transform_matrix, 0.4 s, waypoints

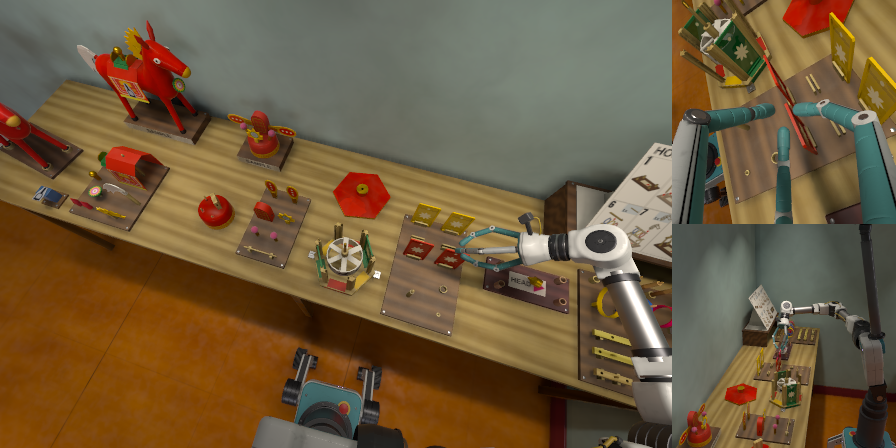R 587 -266 153, 6 71 -70, 45 -65 -61, 24, tips 0 -18 199, 16 9 200, -16 9 200. Base. Camera 246 4 935, 40 10 -91, 23 -97 -1
matrix: 0.891 0.450 0.058 0.587 0.281 -0.647 0.709 -0.266 0.357 -0.615 -0.703 0.153; gripper: 0.024; thumb: 0.000 -0.018 0.199; index: 0.016 0.009 0.200; middle: -0.016 0.009 0.200
base: 0.000 0.000 0.000

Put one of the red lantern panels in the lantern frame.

matrix: 0.891 0.451 0.059 0.587 0.282 -0.649 0.707 -0.267 0.357 -0.613 -0.705 0.114; index: 0.016 0.009 0.199
